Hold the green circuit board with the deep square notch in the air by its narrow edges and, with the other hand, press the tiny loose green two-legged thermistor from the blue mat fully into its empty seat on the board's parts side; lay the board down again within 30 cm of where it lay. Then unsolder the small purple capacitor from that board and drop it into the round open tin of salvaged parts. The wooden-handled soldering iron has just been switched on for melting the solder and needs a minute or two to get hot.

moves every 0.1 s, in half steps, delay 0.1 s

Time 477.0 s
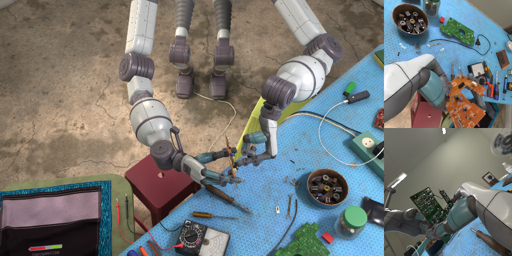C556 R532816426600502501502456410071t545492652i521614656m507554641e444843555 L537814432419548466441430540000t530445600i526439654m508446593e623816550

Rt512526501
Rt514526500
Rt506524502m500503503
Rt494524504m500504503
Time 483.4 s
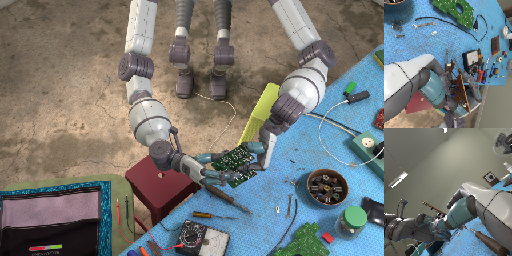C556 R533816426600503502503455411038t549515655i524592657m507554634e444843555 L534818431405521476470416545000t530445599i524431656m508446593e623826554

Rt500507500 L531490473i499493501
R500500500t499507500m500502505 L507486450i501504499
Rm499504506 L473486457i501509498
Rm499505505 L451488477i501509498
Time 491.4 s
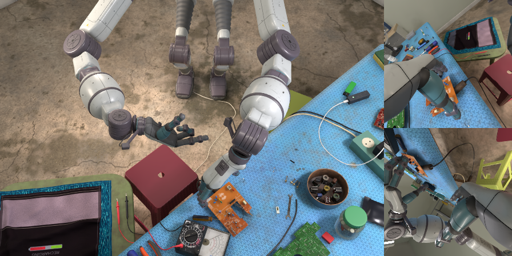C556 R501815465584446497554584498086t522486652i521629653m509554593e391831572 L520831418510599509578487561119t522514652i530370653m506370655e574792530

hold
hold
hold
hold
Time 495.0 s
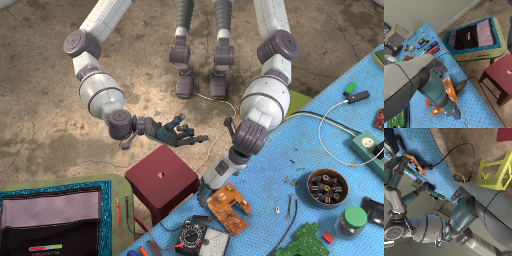C556 R501815465584446497554584498086t522486652i521629653m509554593e391831572 L520831418510599509578487561119t522514652i530370653m506370655e574792530

hold
hold
hold
hold
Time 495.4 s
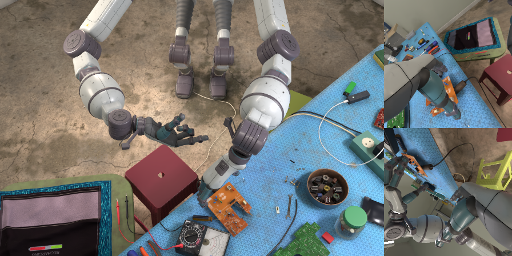C556 R501815465584446497554584498086t522486652i521629653m509554593e391831572 L520831418510599509578487561119t522514652i530370653m506370655e574792530

hold
Ri501500500m500500502
Ri503500501m499502518
Ri506500501m497524546
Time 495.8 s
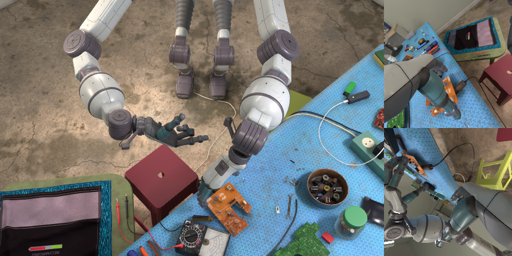C556 R501815465584446497554584498086t522486652i522630653m509554599e391831572 L520831418510599509578487561119t522514652i530370653m506370655e574792530

Ri507500501m497552555
Rm498563538
Rm500546514
Ri501501500m500525501
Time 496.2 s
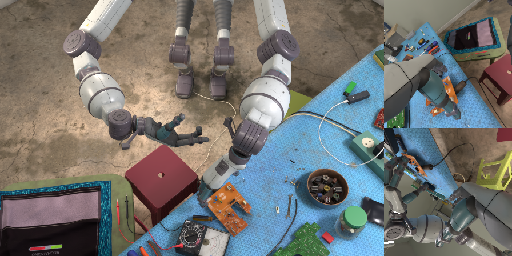C556 R501815465584446497554584498113t522486652i529629654m505611654e391831572 L520831418510599509578487561119t522514652i530370653m506370655e574792530

Rm500514500
hold
Lt499497501i500503501m500503500
L501506496
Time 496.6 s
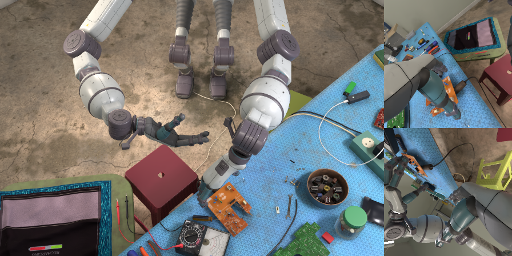C556 R501815465584446497554584498119t522486652i530630653m505630655e391831572 L520831418510599509578487561119t522513652i530371654m506371655e574792530

L502514490498500502500
L502520486497500504500t500499500
L505522485
L504520489500500502500
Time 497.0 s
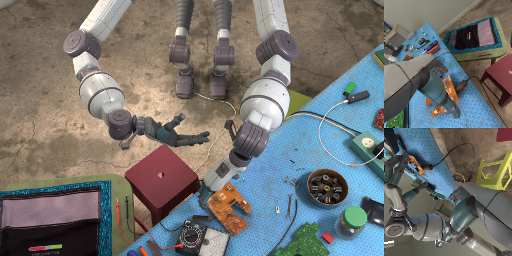C556 R501815465584446497554584498119t522486652i530630653m505630655e391831572 L520834416508599508578489562117t521511653i530373654m506373655e572793530

L501518492
L503518496
L500516500
L500512502
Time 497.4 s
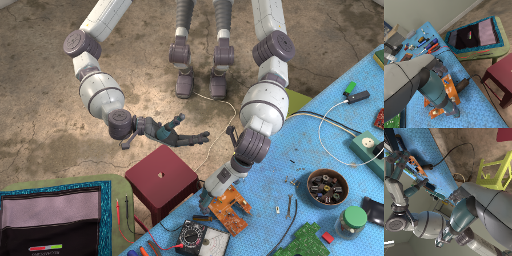C556 R501815465584446497554584498119t522486652i530630653m505630655e391831572 L521838415508599508578489562118t521511652i530373654m506373655e571794530

L500508502
hold
L502502500
hold
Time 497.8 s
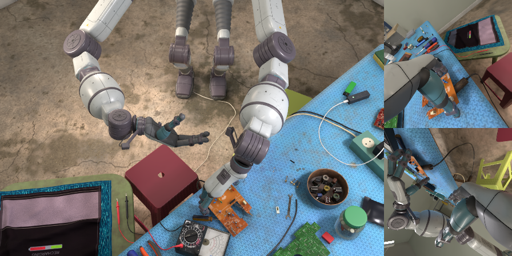C556 R501815465584446497554584498119t522486652i530630653m505630655e391831572 L520839415508599507578489562118t521511652i530373654m506373655e571795530

hold
hold
L500504500
L500506502
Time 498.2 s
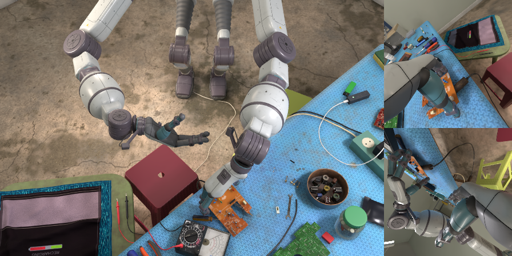C556 R500815465584446497554584498119t522486652i530630653m505630655e391831572 L521839415508599507578489562118t521511652i530373654m506373655e571795530

L500508502
L500510500
hold
hold
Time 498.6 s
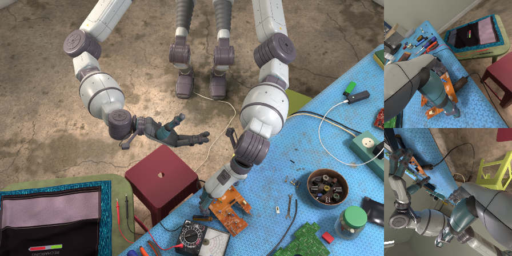C556 R501815465584446497554584498119t522486652i530630653m505630655e391831572 L521841415508599508578489562118t521511652i530373654m506373655e572796530

hold
L502500500498500502500t500496501i500502500m500501500
L502502500t500492501i500505500m500504500
L504504499497500504500i500505500m500505500
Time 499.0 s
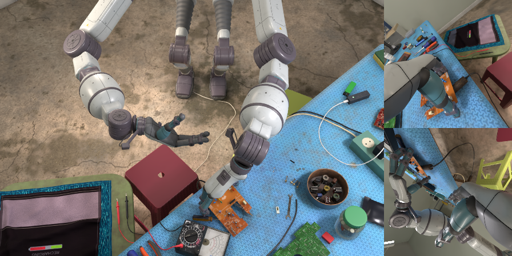C556 R500815465584446497554584498119t522486652i530630653m505630655e390831572 L521841415507600507578490562115t521509653i530375655m506373655e573797531

Lt500495500i500505500m500505500
R500500500 Lt500502500i500500501m500505500
Lt500502500i500499500m500505500
R500500500 L500500500t500498500i500502500m500499500
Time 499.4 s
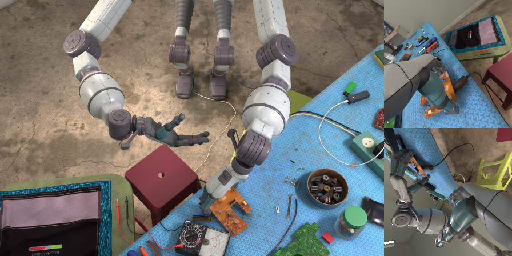C556 R500815465584446497554584498119t522486652i530630653m505630655e391831572 L521842415506600506578492562108t521507653i530377655m506380655e574798531

Lt500483502i500510501m500502500
Lt500471502i500517502m500506500
Lt501464500i499522502m500511500
Lt502467500i499523502m500511500
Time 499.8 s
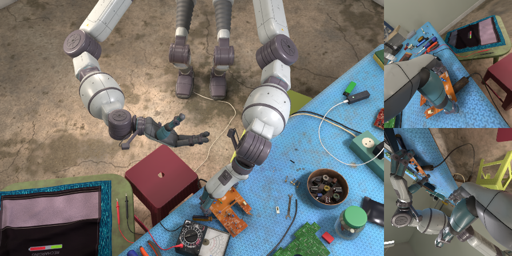C556 R500815465584446497554584498119t522486652i530630653m505630655e391831572 L521842415506600506578492562101t521501654i530379655m506380654e574798531

Lt502467500i499524502m500512500
L500498500t502468500m500510500
L500492502m500509500
L501486504e516494501
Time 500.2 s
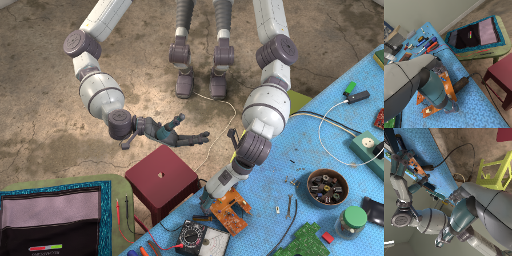C556 R500815464584446497554584498119t522486652i530630653m505630655e391831572 L521842415506600506578492562099t521500654i530379655m506382655e574798531

L501476506e518492501
L504470509499502504500e526496505
L511462518496506509500
L524458527493508517500
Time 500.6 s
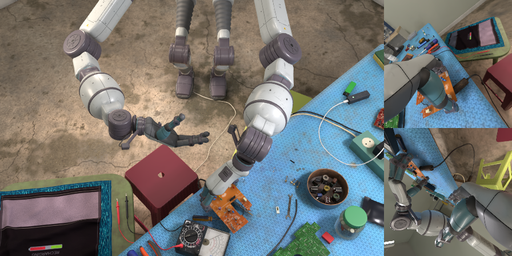C556 R500815464584446497554584498119t522486652i530630653m505630655e391831572 L521836417504600505579494561099t521500654i530379655m506382655e581798532

L535460533489512525500
L538464537489516528500
L542466538488516530500
L542466538486516530500
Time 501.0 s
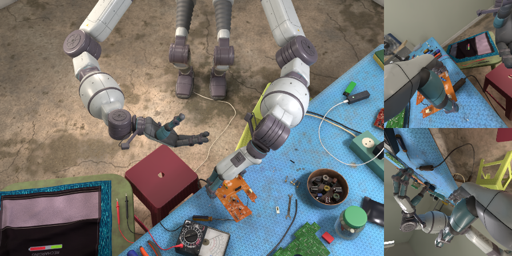C556 R500815464584446497554584498119t522486652i530630653m505630655e390831572 L528827423488599497584512553099t521500654i530379655m506382655e600808537

L542468538486518530500
L540470536488518530500
L540472538488518532500
R502500498 L542474540488518532500
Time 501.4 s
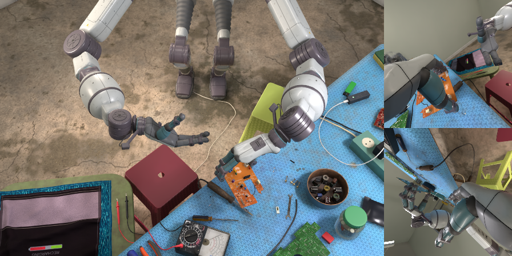C556 R501815465584446497554584498119t522486652i530630653m505630655e391831572 L536820431466593489584535540099t521500654i530379655m506382655e612818545

R514502490 L542476540488516530500
R528504481 L540476540488516530500
R544508469 L540476540488518530500
R558510460 L542478538488518530500e520534526
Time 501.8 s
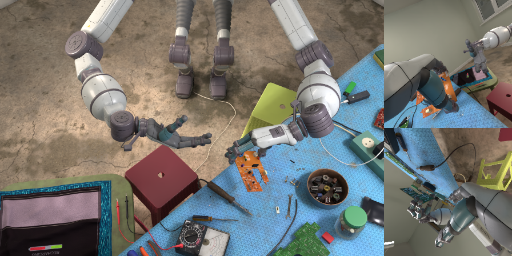C556 R504816462584446497554584498119t522486652i530630653m505630655e396832568 L543814440445582485578557526099t521500654i530379655m506382655e618827551

R572512452 L542478538486518530500
R579512445e581490447 L540478538486518530500
R585508444e586484448 L534478537489516528500
R584500448e586484452 L533480532489514527500
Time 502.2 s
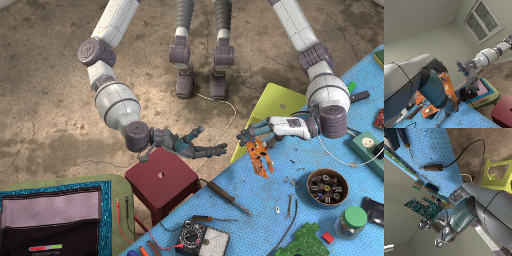C556 R520818451584445498554584498119t522486652i530630653m505630655e413830558 L551808448427567485566574510099t521500654i530379655m506382655e620834556

R580490460e576482459 L528486527492512521500
R572482470502502500500e561480466 L521490520495510515500
R556476480 L514492515496508511500
R545480486 L508494512496506509500
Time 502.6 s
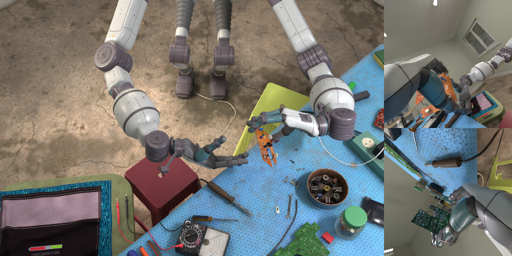C556 R536816443584445498555584498119t522486652i530630653m505630655e427826550 L556804453418556488556583501099t521500654i530379655m506383655e620838558

R532482490 L505496505
R525486494 L502500500500502502500
R519490495 L500500500
R515492497
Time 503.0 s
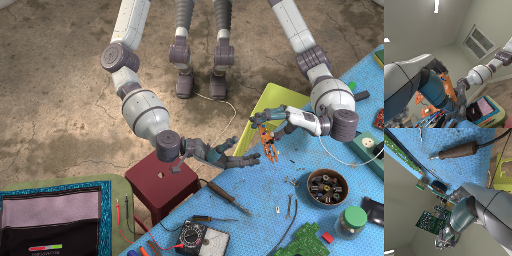C556 R543812441584446497554584498119t522486652i530630653m505630655e432824548 L557804454416553489553585499099t521500654i530379655m506383655e619838558

R507496497
hold
hold
hold
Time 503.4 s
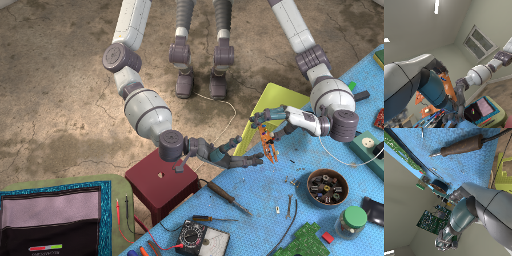C556 R544811441584446497554584498119t522486652i530630653m505630655e433824548 L557804454416553489553585499099t521500654i530379655m506383655e619838558

R521492498494490501500t500502501i500497501
R541482495487482504500t500505502i500495502m500498500
R553476497487482504500t500501500i500498501m500499500
R545478500489486502500i500501500m500499500 L502500500
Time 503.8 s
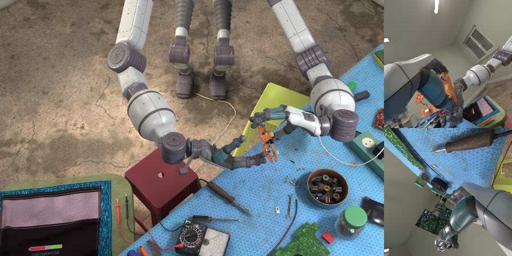C556 R550809441585447507553585498118t522490653i530626655m505629655e443818544 L557804454416553489553585499099t521500654i530379655m506383655e619838558

R536480502494492501500
R530482501 L500500500
R522488502e507486495
R516490503e501490496
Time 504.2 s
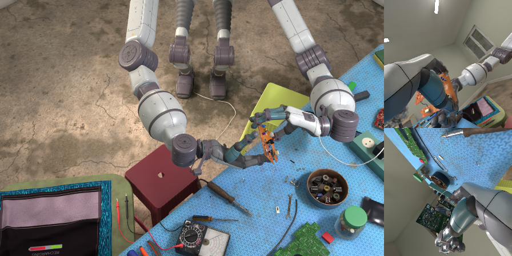C556 R557805441584448513553585497119t522487652i530627655m505629655e450814542 L557804454416553489553585499099t521500654i530379655m506383655e619838558

R510492502
R508494501
L500498500
hold
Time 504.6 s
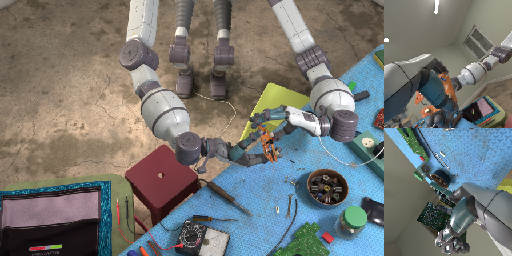C556 R559804442584448513553585497119t522487652i530627655m505629655e450814541 L557804454416553489553585499099t521500654i530379655m506383655e619838558

R500500500
hold
Rt499506501i500499500m500499500
R498498500t499510501i500497500m500495500
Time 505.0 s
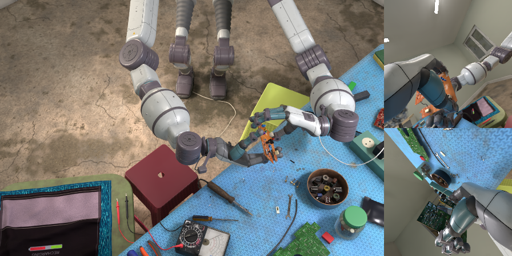C556 R560804442584448513553585497119t522488652i530626655m505629655e450814541 L557803454416553489553585499099t521500654i530379655m506383655e619838558

R496498499i500498500
R496498501t500501501i500505499m500495500
Rm500495500 Lt503469500i499525502
Rm500495500
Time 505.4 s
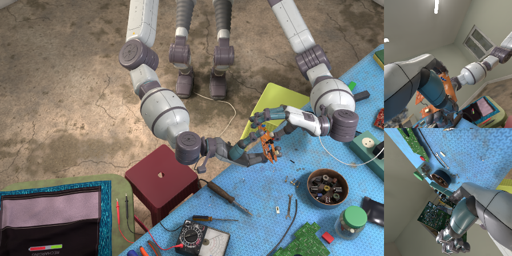C556 R559803442585448513552585497111t521492653i530624655m506623655e449814542 L557803454416553489553585499099t521500654i530379655m506383655e619838558

Rm500495500
Rt500499500m500495500
Rt500511502i500495501m500497500
Rt500524503i500487503m500494500
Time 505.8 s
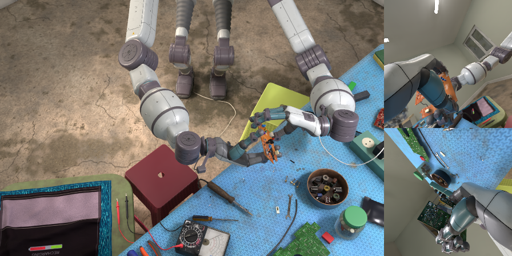C556 R559803442584448513553585497109t522493654i530624655m506619655e449814542 L557803454416553489553585499099t522500654i530379655m506383655e619838558

Rt501535503i500482504m500490500
Rm500489500
Rt501533502i499483503
Rt500532502i499482503 Lt501476501i500519502m500505500
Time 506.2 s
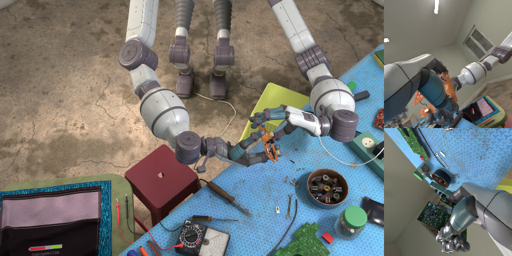C556 R559803442584448513553585497104t522496654i530622656m506618655e449814542 L557804454416553489553585499098t522500654i530379655m506384655e619838558

Rm500489500 Lt500492501i500506501m500502500
Lt500501500i500499500m500499500
hold
Li500499500m500499500
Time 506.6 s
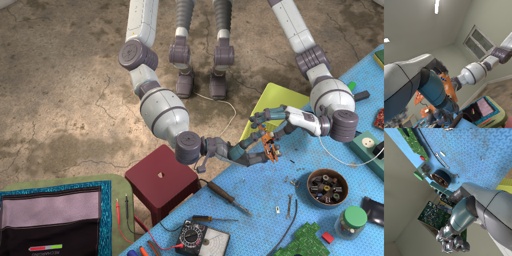C556 R559803442584448513553585497104t521497654i529623656m505619655e449814542 L557804454416552489553585499102t522503653i530378654m506382655e619838558

Lt500499500m500499500
Lt500502500i500498500m500497500
Lt500506500i500499501m500491500
Lt500510498i500496500m500487499
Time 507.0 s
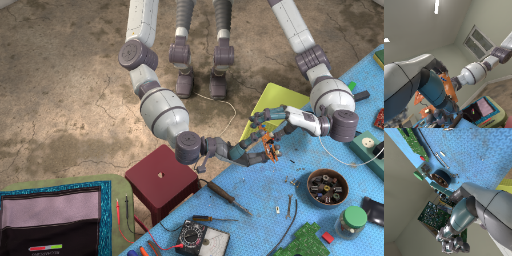C556 R559803442584448513553585497103t521497654i529623656m505617655e449814542 L557804454416553489553585499107t522505653i530376654m506380655e619838558

Lt500509498i500495499m500489499
Ri499479504m501495500 Lt500504499m500496500
hold
Lm500502500
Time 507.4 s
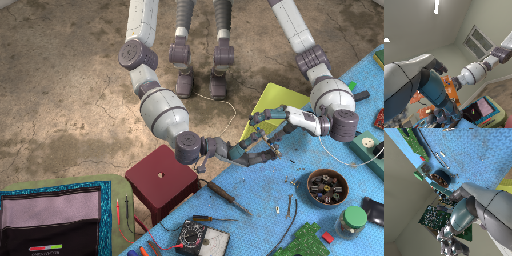C556 R559803442584448513553585497100t520498655i530624655m506614655e449814542 L557803454416553489553585499119t522514652i530370654m506368654e619838558

Rt503529502
hold
hold
hold
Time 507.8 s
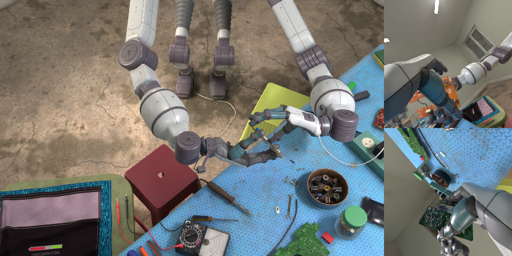C556 R559803442584448513553585497100t520498655i530624655m506614655e449814542 L557803454416553489553585499119t522514652i530370654m506370654e619838558

L504498501
L510494502
Rt504529502m500495500 L518490503
L522486504
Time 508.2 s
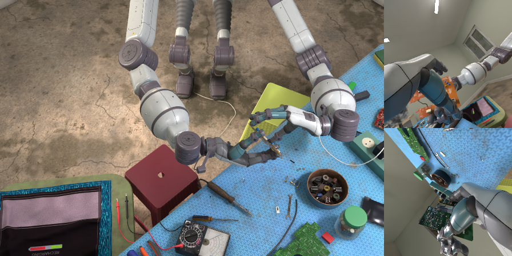C556 R559803442584448513553585497100t521498655i530624655m506614655e449814542 L559802455416553489553585499119t522514652i530370654m506370654e620838558

L529482507
L536478513
L545472520
L546472525
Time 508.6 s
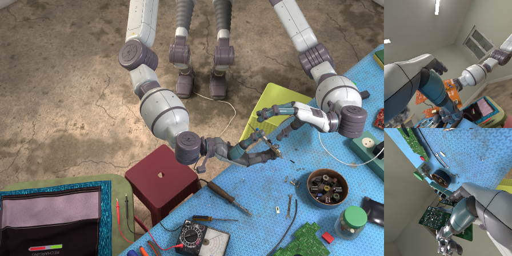C556 R559803442584448513553585497100t522498655i530624655m505613655e449814542 L567798457416553489553585499119t522514652i530370654m506370654e624836560

L530482515
L509494506
hold
R500500498
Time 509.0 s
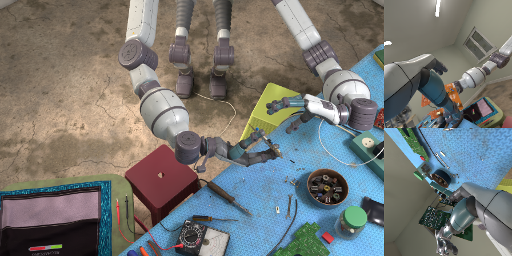C556 R559803442584448513553585497100t522498655i530624655m505613655e449814542 L570796460416553489553585499119t522514652i530370654m506370654e627835561

hold
hold
L500500500i499500500m500508500
Li496500500m500539493
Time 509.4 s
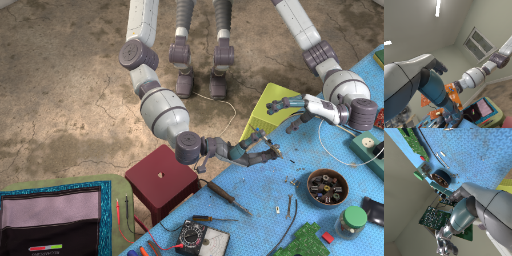C556 R559803442584448513553585497100t522498655i530624655m505613655e450813541 L570795460416553489553585499119t522514652i530370654m506370654e627835561

Li493500500m501567467
Li493500499m502561446
Li497500500m500532454
Li497499500m500509477
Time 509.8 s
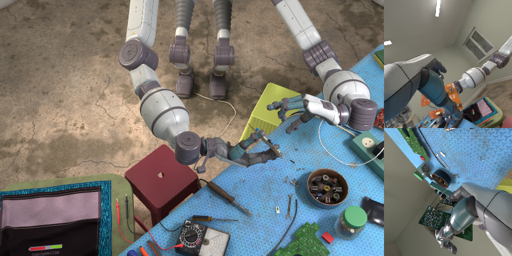C556 R559803442584448513553585497100t522498655i530624655m505613655e450814542 L571795460416553489553585499087t522514652i523371653m507442611e627835561

Lm501502489
hold
L502500502t500499500i500501500
L508498512t500495501i500503501
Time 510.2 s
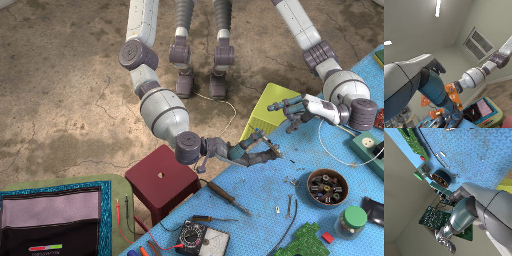C556 R559803442584448513553585497100t522498655i530624655m505613655e450814541 L571795460416553489553585499084t522514652i522372653m508446594e627836561

L516494523t500492501i500506501e523504518
L526492537498498498500t500490501i500507500e537508533
R500500502498498502500 L530490548495496495500t499490501i499509500e543514542
R500504502485498505500 L515496551487490492500t499490500i499508499e543522552
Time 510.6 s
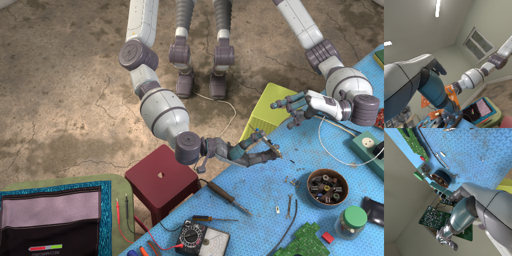C556 R559803442585448513553585497100t522498655i530624655m505613655e450813541 L575794465417554487554584499069t522504653i522382656m508446593e634837568

R502508502472496507500 L494502544480484486500t500489500i500508499
R499508504466496508500 L479508537477480482500t500490500i500509500
R499510504464496510500t501529501 L474510530475480481500t500491498i500509496
R497510504464496510500 L471512525475480481500t501491491i501510490
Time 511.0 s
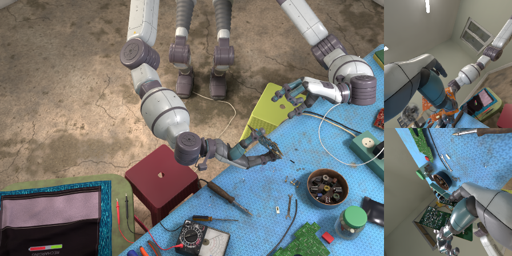C556 R559805443586457525548585481100t522498655i530624655m505613655e451811541 L573795474426560469564577494051t521491653i521394655m508446593e642842579

R501508504464494510500 L471512523475478481500t502490485i503510485
R501508504466494510500 L473512526477478482500t502491482i503509485
R501508504466496510500 L473510526477480482500t501494488i502508491
R499508504464496510500 L471512525475480481500t500493494i501509496
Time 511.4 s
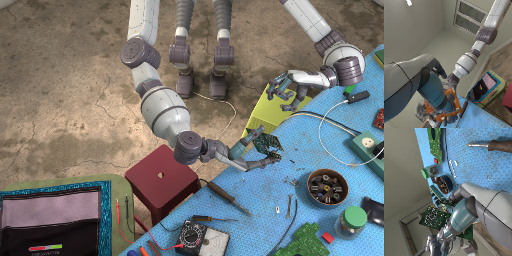C556 R559808444588471539544581461100t521499655i530624655m505613655e452809540 L568798478442562447576565493030t524478636i524408637m508446593e647845588

R499508504464496510500e486488498 L469514525475480481500t500492498i501509499
R501506506464496510500 L471514525475480483500t501490500i501506500e529500542
R501508506466496510500 L471514523475480481500t500493500i500504500e527496539
R499508506465496512500 L471514523477478482500t500499500i500502500
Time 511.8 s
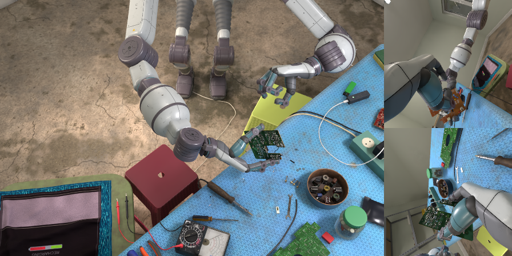C556 R559811446588492548540569439100t521499655i530624655m505613655e449808540 L562801483463556426586551495015t524467633i526418635m508446593e653845597

R499506506465494512500 L469514523477478482500t500501500
R499508506465494512500 L469514525475480481500t500499500
R501508506465492512500 L471514523475480481500t500500499i500502500
R499508506465492512500 L471516523475480481500t501497498i501505498m500500497
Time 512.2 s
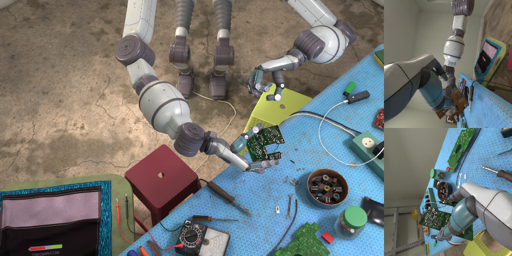C556 R559813447585510551538557427100t521499655i530624655m505613655e446806540 L557803487480548414592540501014t524466633i526419635m508446593e655847602

R497508506467492512500 L470514521475478481500t501500500i500500499m500499500
R497508508467490514500 L470516521475478481500t500499501i500498500m500500501
R499508508467490514500t503528501i498478503m501495500 L470514521475478481500
R499508506469490515500e486482498 L472516521475478481500
